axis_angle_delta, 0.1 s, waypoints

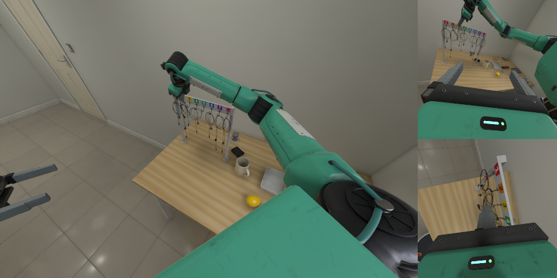R 781 -237 432, 44 -13 -89, 43 -84 33, 0. L 474 230 466, 13 -98 -15, -97 -16 18, 110. Base. Head -29 44. Camera 128 -39 781, 63 -35 -69, -48 -88 0

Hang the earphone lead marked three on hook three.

right position: 0.1 0.1 0.1; rotation: 0.69 0.50 0.53 0.5
left position: 0.0 0.0 0.0; rotation: 0.50 -0.86 0.08 0.1
base: 0.0 0.0 0.1
head: 0.2 -0.1
